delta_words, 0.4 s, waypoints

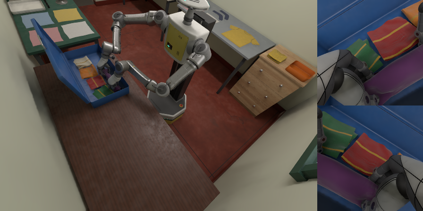R -327 969 909, 25 97 3, -79 22 -57, 20, tips 16 33 133, 25 69 135, 7 69 134, -11 43 72. L -237 969 783, 11 97 23, 79 -22 57, 20, tips 16 -33 134, 26 -69 135, 7 -69 135, -11 -43 72. Base. Camera 1776, 12 84 53, 99 -14 0

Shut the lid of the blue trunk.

R up 1 tipaway 0 open 13t499494501i500505500m500505501r500500500 L up 1 tipaway 0 open 11t499505500i500495500m500495500r500500500 B500500500
